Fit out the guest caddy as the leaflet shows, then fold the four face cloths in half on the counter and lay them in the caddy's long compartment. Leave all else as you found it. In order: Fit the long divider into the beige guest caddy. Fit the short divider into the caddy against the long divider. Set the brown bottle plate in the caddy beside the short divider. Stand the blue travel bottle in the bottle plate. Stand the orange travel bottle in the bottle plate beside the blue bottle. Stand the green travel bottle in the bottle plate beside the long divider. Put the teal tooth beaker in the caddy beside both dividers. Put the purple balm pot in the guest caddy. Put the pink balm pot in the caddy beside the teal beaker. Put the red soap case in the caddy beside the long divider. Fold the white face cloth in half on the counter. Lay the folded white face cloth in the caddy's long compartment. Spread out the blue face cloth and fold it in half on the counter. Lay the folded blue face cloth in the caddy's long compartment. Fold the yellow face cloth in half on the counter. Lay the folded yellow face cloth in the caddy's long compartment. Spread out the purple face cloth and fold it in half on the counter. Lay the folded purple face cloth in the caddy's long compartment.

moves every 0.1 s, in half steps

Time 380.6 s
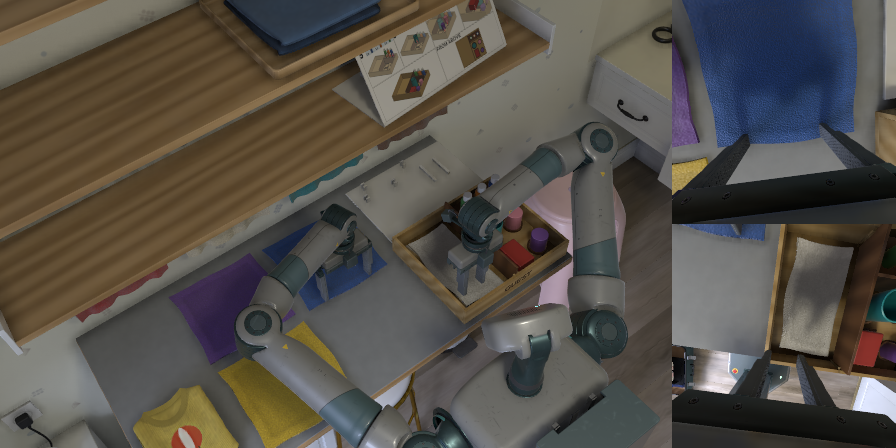C551 R552872498500600500582500558047e622806544 L475896518500600501582500557128e431829444

L541502440
L541502440
L542502439
L542502439
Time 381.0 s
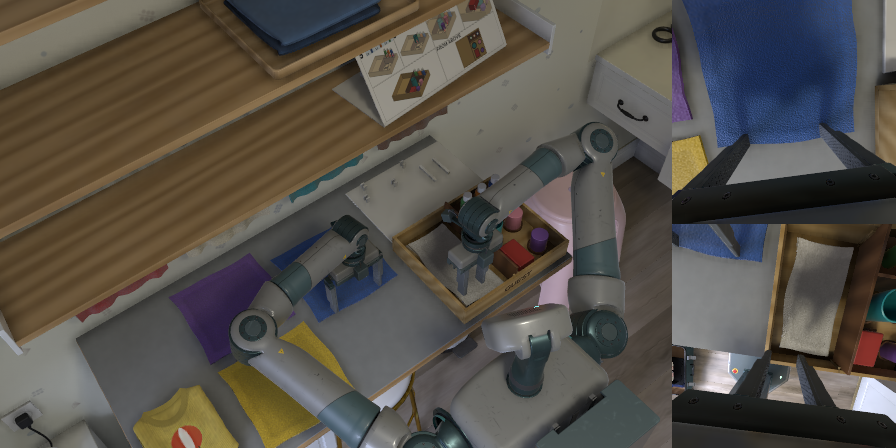C551 R552872497500600500582500558047e622806544 L480896509499600501582500557128e429828441

L541502437
L542502439
L542502439
L542502439
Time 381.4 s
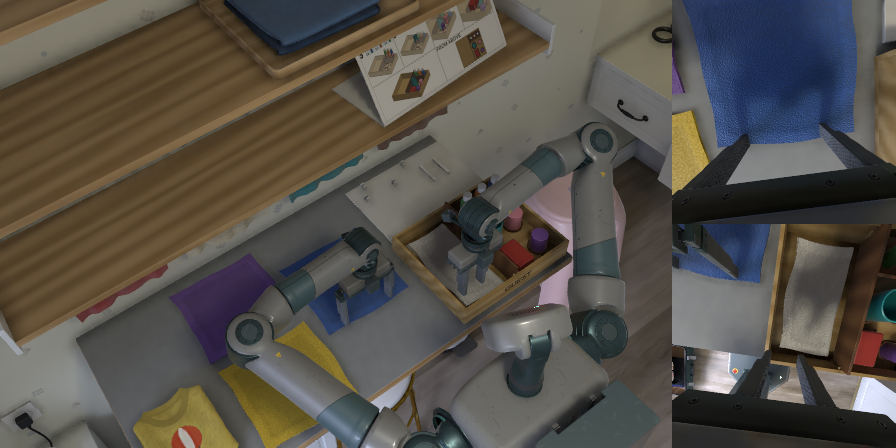C551 R552872497500600500582500558047e622806544 L488896499499600501582500557128e428828439

L540502438
L540502438
L540502438
L542502439
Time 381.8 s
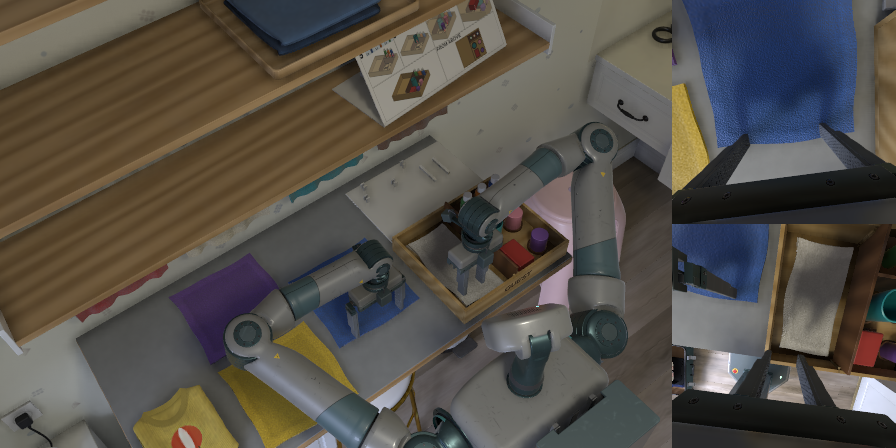C551 R552872498500600500582500558047e622806544 L494896490499600501582500557128e427827438

L542502439
L542502439
L542502439
L542502439
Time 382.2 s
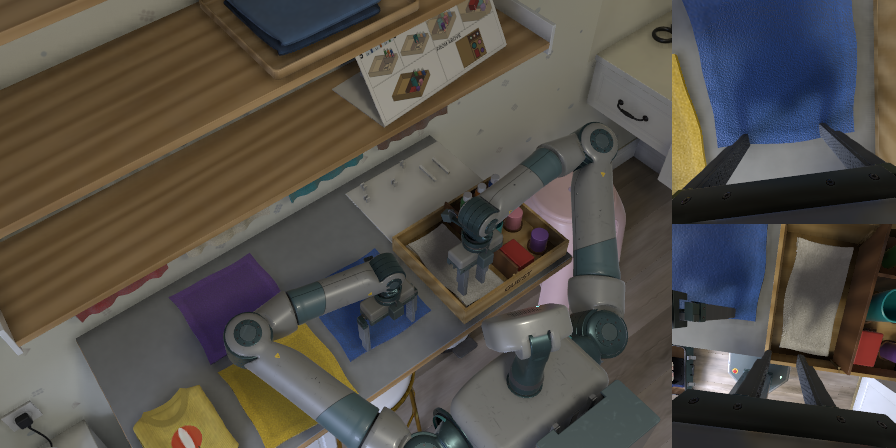C551 R552872498500600500582500558047e622806544 L501896480499600501582500557128e428825438

L538502444
L534502449
L526502458
L521502469
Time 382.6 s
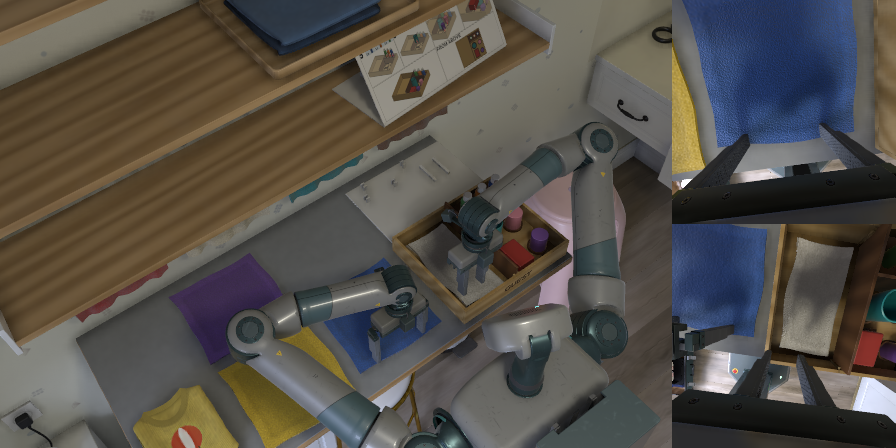C551 R552872498500600500582500558047e622806544 L507896471500600501582500557128e429824439

L514502480
hold
L505502492
hold
hold
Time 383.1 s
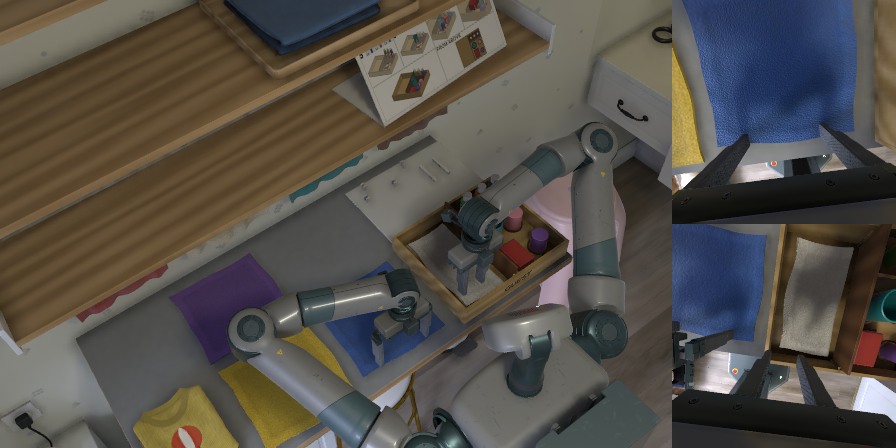C551 R552872498500600500582500558047e622806544 L508896469500600501582500557128e429824440

L501494497
L498486501497500499494
L493480511
L487478524499500498490
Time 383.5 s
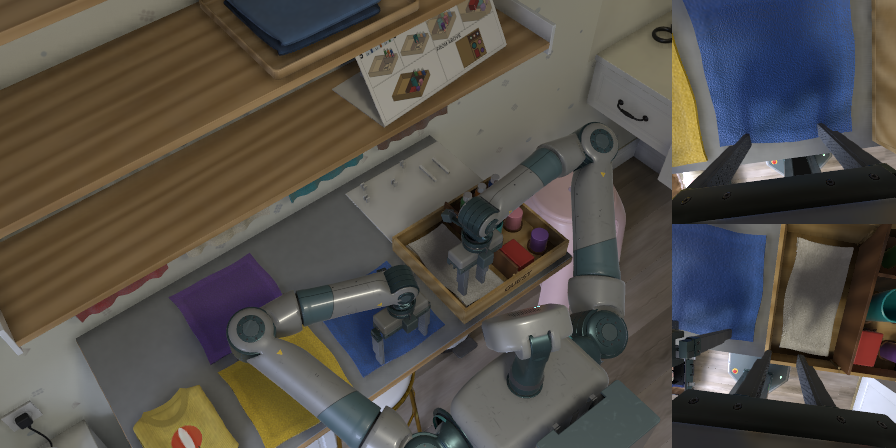C551 R552872497500600500582500558047e622806544 L508894470500600499582500557122e429823439

L477480540500500500492
L473484552500500500492
L468488559e497504499
L468488562500500500490e498506501
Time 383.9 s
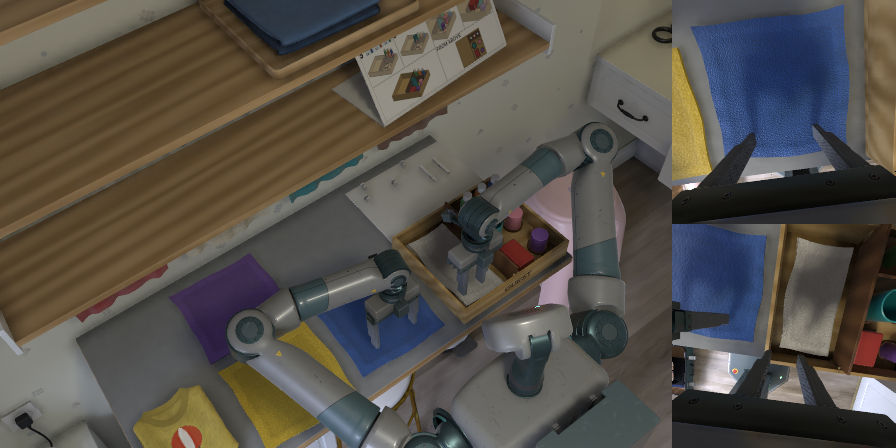C551 R552872498500600500582500558047e622806544 L503891480500600499582500557094e429824439

L468490562e503504505
L468490562500500500491
R493500493 L468490562
R484502489 L465488561503500501490
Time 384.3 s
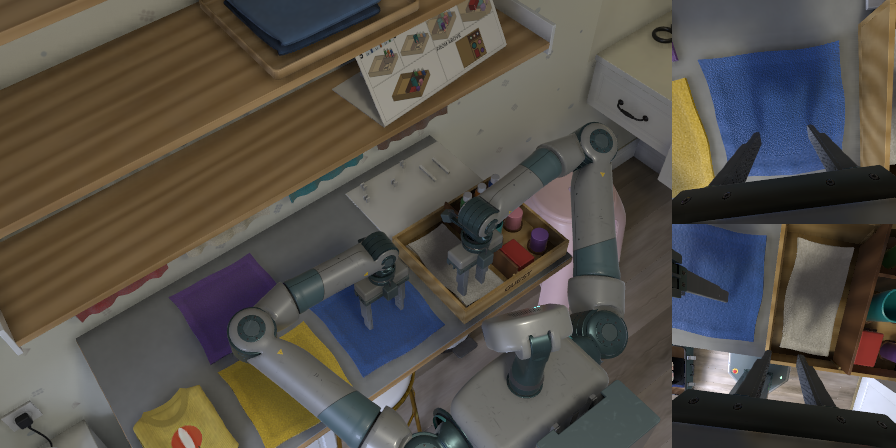C551 R552872497500600500582500558047e622806544 L498890489501600498582500557085e429824440

R470506481 L465488561
R457508475 L468488562503500501492
R445512468500502500500e426490498 L476492564
R436512464e417488495 L485496563501500502493
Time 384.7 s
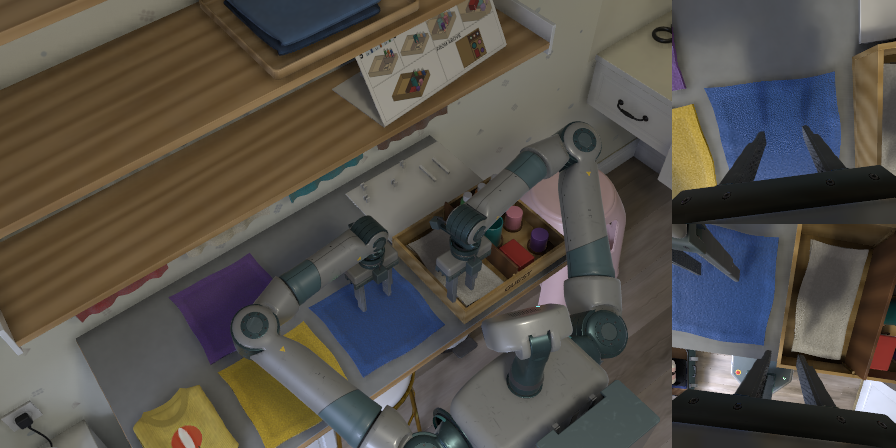C551 R544874493500600500582499557047e613804544 L492888502501600499582500557060e431825442

R433514464e415490491 L498500565
R433516464498500501500e415498491 L509504567501500502494
R441524466e423506493 L517506569
R450536472e432514497 L519506568502500499494
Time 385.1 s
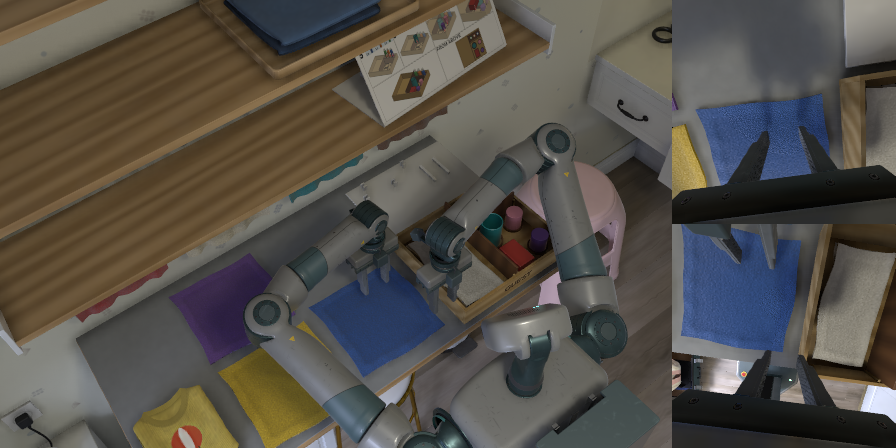C551 R534877488501600500582499557047e598803543 L493889512500600498582501557054e437826450

R462552481 L519506568
R473562486 L518508564
R479566489 L519516554
R485560491 L520522540
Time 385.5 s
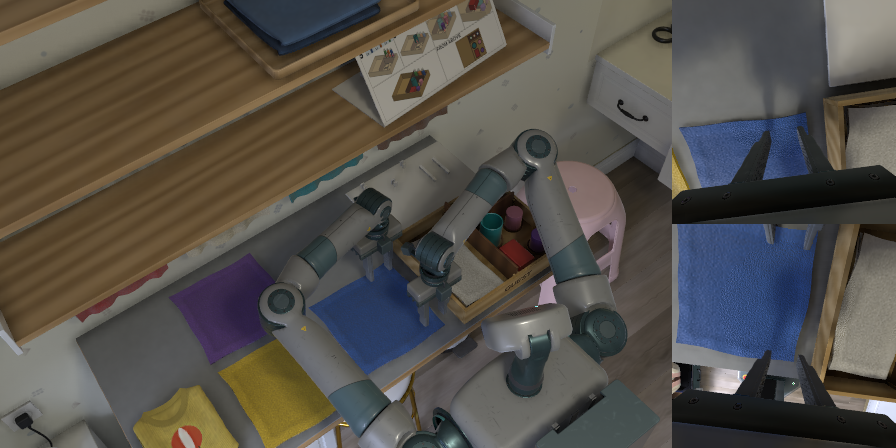C551 R528888485500600500582500557047e589808543 L496891524501600498582500557048e444828457

R489548493 L516526523
R491534494 L512522512501500502497
R495518496 L507514503501500502497
L504506500
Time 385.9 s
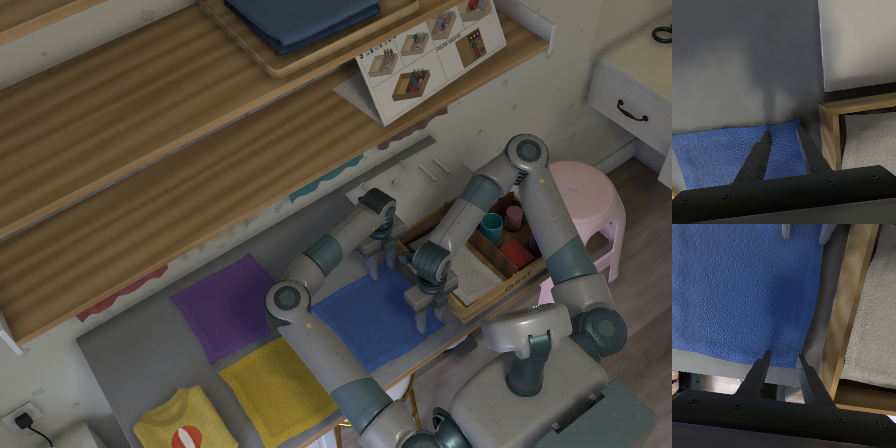C551 R527894485500600500582500557047e585812544 L498895527500600499582501557045e447830460

hold
R501500497
Re502496499
hold
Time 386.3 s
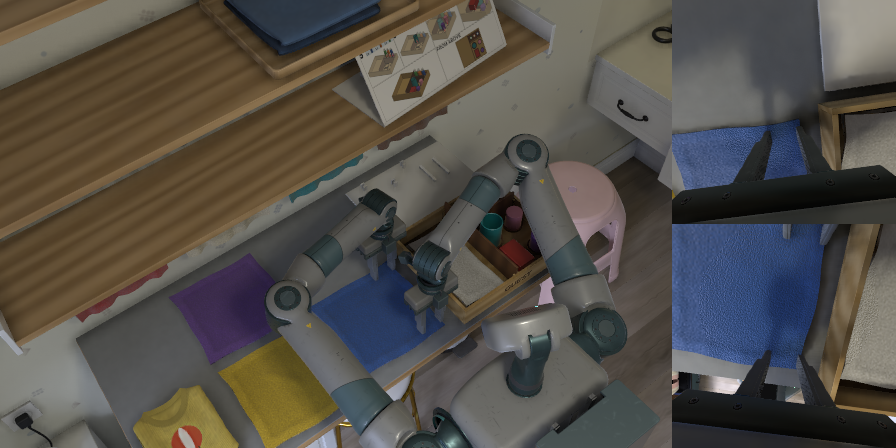C551 R527894485500600500582500557047e585812544 L498895527500600499582500557045e447831460

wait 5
L499498498
hold
hold
L501500497
R501500497 L501502497
